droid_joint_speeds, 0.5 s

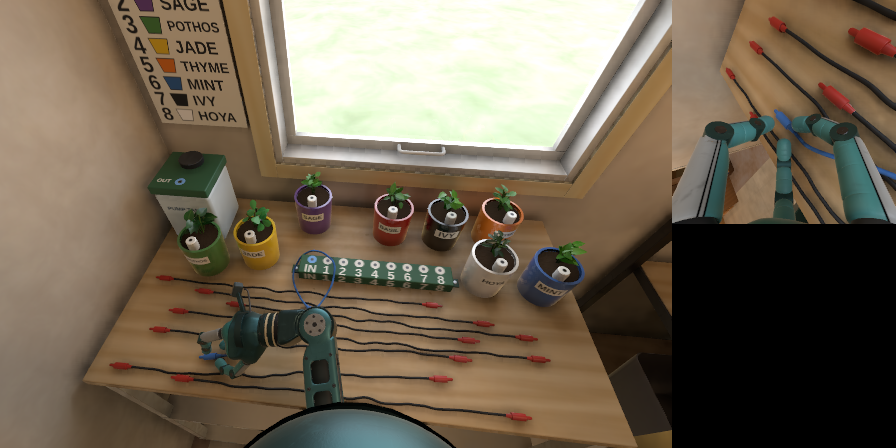R joints -14 -2 108 82 -84 107, 328 279 32, -8 69 -72, 8 -72 -69, 25, tips 0 -22 151, 17 10 151, -17 10 151. Torso joints 580. Base. Head 6 48. Camera 107 9 713, 66 7 -75, 11 -99 0

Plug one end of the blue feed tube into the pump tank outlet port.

[-0.12, -0.03, -0.08, -0.03, 0.19, -0.09, 0.83, 0.000, -0.002, 0.004, 0.008, 0.004, 0.006, -0.007, 0.005, 0.004, 0.000, 0.000, 0.000, 0.000, 0.00, 0.00]
